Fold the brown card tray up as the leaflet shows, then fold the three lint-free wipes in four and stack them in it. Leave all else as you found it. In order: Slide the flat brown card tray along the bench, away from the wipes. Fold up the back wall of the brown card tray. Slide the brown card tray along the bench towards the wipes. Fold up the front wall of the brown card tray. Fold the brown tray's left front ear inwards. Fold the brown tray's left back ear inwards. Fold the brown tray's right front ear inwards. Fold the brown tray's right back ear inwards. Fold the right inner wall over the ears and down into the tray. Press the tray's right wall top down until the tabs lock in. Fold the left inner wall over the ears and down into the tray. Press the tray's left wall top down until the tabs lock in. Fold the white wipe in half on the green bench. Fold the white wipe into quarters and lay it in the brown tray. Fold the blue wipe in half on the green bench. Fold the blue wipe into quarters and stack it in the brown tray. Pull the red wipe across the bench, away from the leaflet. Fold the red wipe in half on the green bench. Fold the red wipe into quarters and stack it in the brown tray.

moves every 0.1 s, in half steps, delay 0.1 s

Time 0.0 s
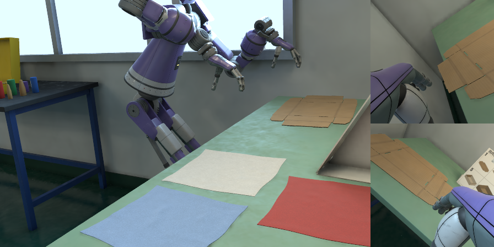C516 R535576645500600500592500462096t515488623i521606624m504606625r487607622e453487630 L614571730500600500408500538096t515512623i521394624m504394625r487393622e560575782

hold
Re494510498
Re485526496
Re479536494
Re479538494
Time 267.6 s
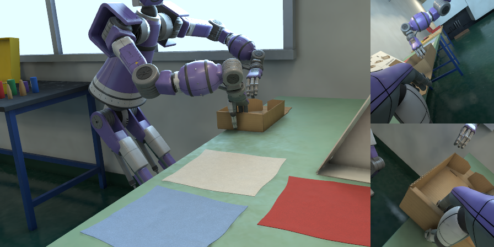C516 R536602596495599489534512593003t516542623i522562624m504559624r487559621e462555592 L569600711490594468527533590096t515512623i521394624m504394625r487393622e536526788

R500500500500488500500
R500500500500490500500
R500500500500492500500t501527487i498482493
R500500500500494500500
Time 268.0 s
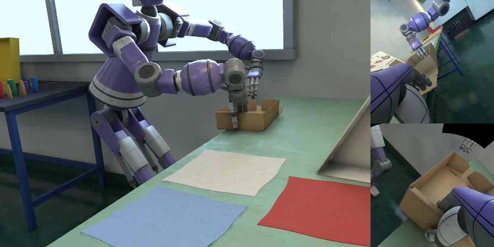C516 R536602596496599489527512596004t516542623i522562624m504560624r487559621e464554593 L569600711490594468527533590096t515512623i521394624m504394625r487393622e536526788

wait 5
Lt500502500i500498499m500499500
Lt500508497i500490495m500494497r500498498
Lt499515492i500482489m500486491r500490494
Lt501519487i500479486m500484488r501486491
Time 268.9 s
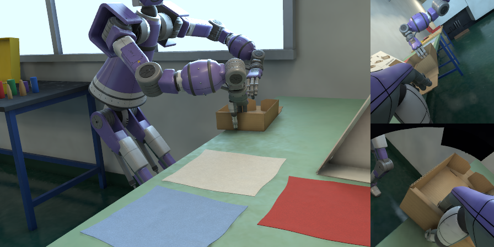C516 R536602596496599489525512596003t515542623i520562624m504560624r487559621e465554593 L569600711490594468527533590096t515515622i521393624m504392625r487392622e536526788

Lt500515488i500485486m500484487r500480485
Lm500489491r500486489
Lt500505495i500496496m500493495r500491492
Lt500502497
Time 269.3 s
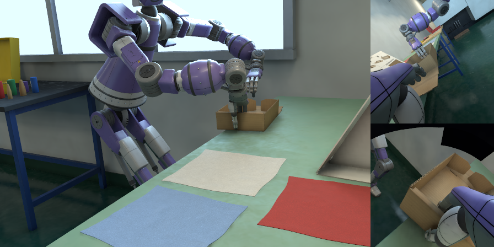C516 R536602596496599489525512596003t515542623i520562624m504560624r487559621e465554593 L569600711490594468527533590096t515534609i521372608m504373610r487372607e536526788

Rt501524488i500484494m501493497
Rt500511496i500493498m500497499 L499504502
Rt500499500i500501500m499500500 L497508503
Rt500499500m500501500r500501500 L496512505
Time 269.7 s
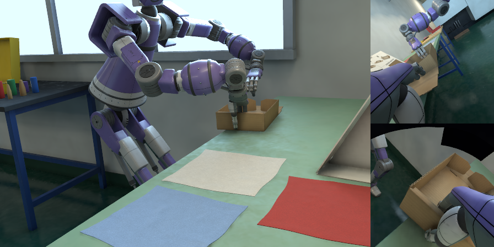C516 R536602596496599489525512596004t515542623i520562624m504560624r487559621e465554593 L569601712490594468527533590096t515536606i521370607m504370608r488369604e536526788

Rt500499500i500501500m500502500r500502500 L496516507500498500500
Rt500499500i500502500m500502500r500503500 L495518509
R501498502500502500500t500497500i500504500m500504500r500505500 L495520509500498500500
R503498503500504500500t500483500i500512501m500510501r500510500 L496522507498498501500
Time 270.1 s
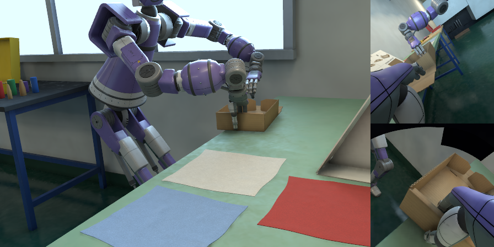C516 R536602596496599489525512596009t515539624i520564624m504562624r487561621e465554593 L568604713491594468527533591096t515536606i521370607m504370608r488369604e536527788

R503500503500504500500t500479500i501517501m500515501r500511500 L496522505498498499500
R503500503500504500500t500478500i501519501m500516501r500512500 L496522505500498500500
R505498504501506498500t500480500i501518500m500518500r500514501 L497522503500498500500e506502493
R505498504501506498500t500481500i500518500m500518500r500516501 L498524501500498500500e507506491
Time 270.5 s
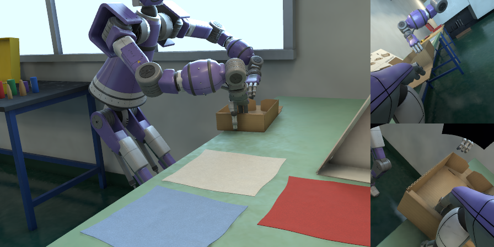C516 R536602597496599489527512595045t515519624i520582625m504577625r487574621e465554593 L568608714491594467525534591096t515536606i521370607m504370608r488369604e536528788

R505500504500506500500t500482500i500514500m500519500r500517500 L502522501e504510493
R505500504500506500500t500485500i500517496m500518500r500520499 L501524498e502518492
R505500505500506500500t500486498i500512495m500517498r500518499 L501526496
R505500505500506500500i500506497m500515497 L501528496
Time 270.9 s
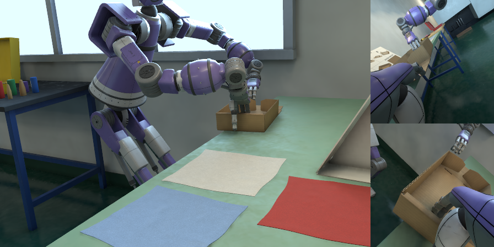C516 R538601598496599489532512594091t515496625i521605625m504599626r487596622e464554593 L568613714491594467524534591096t515536606i521370607m504370608r488369604e537530786

R505500504500506500500t500496499i500503498m500510497 L504528495
R505498504500506500500i501501500m500503499 L502524494500502500500
R505498504500506500500i501500500m500495501 L500522494e501522490
R505498504500506500500m500493502 L500518494e498522493
